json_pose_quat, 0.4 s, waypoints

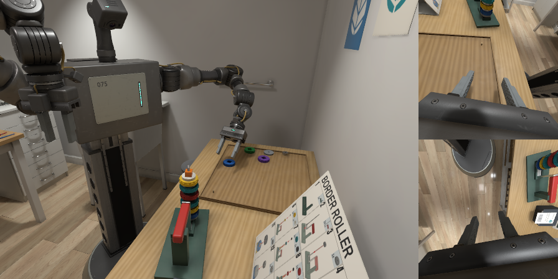R 359 -260 1153, 0 0 -100, 74 67 0, 45. L 383 325 917, 18 -70 -69, -97 -25 0, 62. Camera 992 -359 1377, -66 63 -40, 69 73 1
{"right": {"position": [0.359, -0.260, 1.153], "rotation": [0.001, -0.403, -0.915, -0.001], "gripper": 0.045}, "left": {"position": [0.383, 0.325, 0.917], "rotation": [0.243, 0.726, -0.562, 0.313], "gripper": 0.062}}

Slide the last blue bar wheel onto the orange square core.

{"right": {"position": [0.360, -0.260, 1.153]}, "left": {"position": [0.355, 0.381, 0.875], "rotation": [0.264, 0.690, -0.604, 0.300]}}
